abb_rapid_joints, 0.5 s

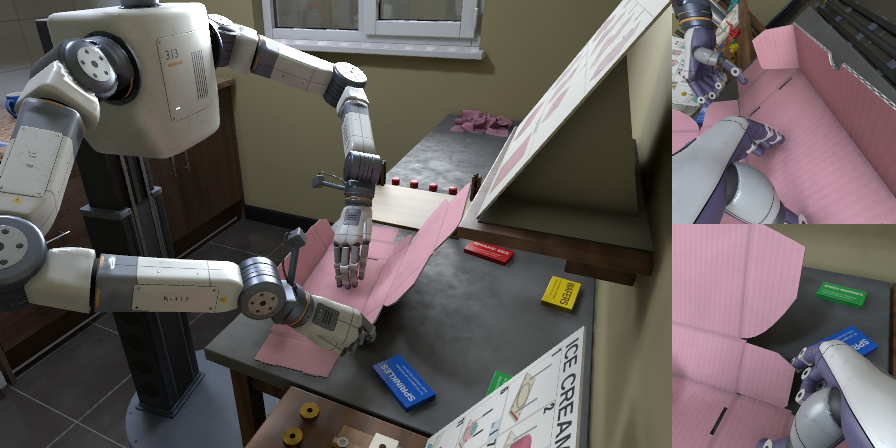R joints 27 58 -54 99 62 -29 48, 519 -223 30, -5 57 -82, 100 -3 -9, 49, tips 15 3 124, 15 91 125, 6 43 74, -10 40 66, -21 39 60. L joints 66 30 -100 93 82 -35 -33, 464 -3 15, 9 0 -100, 2 100 0, 95, tips 15 5 125, 21 -103 125, 2 -107 124, -13 -103 121, -28 -102 104. Torso joints 754. Base. Camera 713 -860 602, -27 84 -47, 95 30 -2
T_ROB_R: MoveAbsJ [26.7,58.4,-54.2,99.2,61.6,-28.8,47.7], vmax, fine, tool0;
T_ROB_R: g_MoveTo 48.8;
T_ROB_R: Set_thumb [14.8,3.5,123.8];
T_ROB_R: Set_index [15.0,91.2,124.7];
T_ROB_R: Set_middle [6.3,43.3,74.0];
T_ROB_R: Set_ring [-9.7,40.1,66.0];
T_ROB_R: Set_little [-21.3,39.2,59.7];
T_ROB_L: MoveAbsJ [65.5,29.5,-99.9,93.5,81.6,-35.2,-32.7], vmax, fine, tool0;
T_ROB_L: g_MoveTo 95.4;
T_ROB_L: Set_thumb [14.7,5.3,125.0];
T_ROB_L: Set_index [21.1,-103.0,125.1];
T_ROB_L: Set_middle [1.6,-107.1,123.9];
T_ROB_L: Set_ring [-12.6,-102.7,121.1];
T_ROB_L: Set_little [-27.7,-102.0,103.6];
Set_torso [754.3];
Set_base [0.0,0.0,0.0];

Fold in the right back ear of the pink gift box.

T_ROB_R: MoveAbsJ [18.0,58.8,-49.1,116.8,32.7,-39.5,70.0], vmax, fine, tool0;
T_ROB_R: g_MoveTo 59.1;
T_ROB_R: Set_thumb [14.8,-4.2,124.3];
T_ROB_R: Set_index [14.6,99.0,125.2];
T_ROB_R: Set_middle [6.3,43.3,73.9];
T_ROB_R: Set_ring [-10.5,40.2,65.8];
T_ROB_R: Set_little [-21.0,38.6,60.1];
T_ROB_L: MoveAbsJ [65.3,28.3,-100.9,91.5,81.5,-36.6,-32.9], vmax, fine, tool0;
T_ROB_L: g_MoveTo 80.1;
T_ROB_L: Set_thumb [14.7,3.8,126.0];
T_ROB_L: Set_index [21.1,-100.5,126.1];
T_ROB_L: Set_middle [3.6,-103.1,125.9];
T_ROB_L: Set_ring [-12.5,-102.9,121.1];
T_ROB_L: Set_little [-28.4,-101.3,104.2];
